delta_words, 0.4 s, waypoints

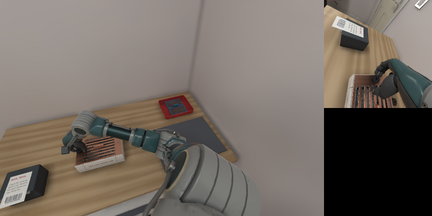R -377 611 361, 2 100 1, -97 2 23, 35, tips 15 22 124, 24 72 125, 6 71 125, -10 41 64, -21 39 56. Base. Head -64 44. Camera 693, 0 69 72, 100 0 0

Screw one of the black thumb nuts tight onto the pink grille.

R left 2 up 2 away 1 tipnear 1 ccw 52 open 1t500500500i499500500m500500500r500500502l500500502 B500500500
